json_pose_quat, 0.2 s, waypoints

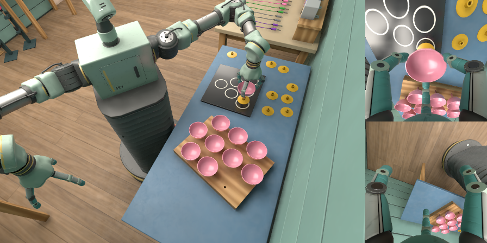R 437 -329 289, 0 0 -100, -57 82 0, 142, tips 0 -82 147, 71 41 147, -71 41 147. L 266 519 142, 0 0 -100, 37 93 0, 76, tips 0 46 147, 40 -23 146, -40 -23 147. Base. Camera 808 15 952, -52 15 -84, 39 92 -8
{"right": {"position": [0.437, -0.329, 0.289], "rotation": [0.000, -0.300, 0.954, 0.000], "gripper": 0.142, "thumb": [0.000, -0.082, 0.147], "index": [0.071, 0.041, 0.147], "middle": [-0.071, 0.041, 0.147]}, "left": {"position": [0.266, 0.519, 0.142], "rotation": [0.001, 0.187, 0.982, 0.001], "gripper": 0.076, "thumb": [0.000, 0.046, 0.147], "index": [0.040, -0.023, 0.146], "middle": [-0.040, -0.023, 0.147]}, "base": [0.000, 0.000, 0.000]}

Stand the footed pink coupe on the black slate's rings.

{"left": {"position": [0.265, 0.520, 0.112], "rotation": [0.005, 0.191, 0.982, 0.001], "gripper": 0.061, "thumb": [0.000, 0.033, 0.145], "index": [0.023, -0.013, 0.143], "middle": [-0.022, -0.013, 0.143]}}
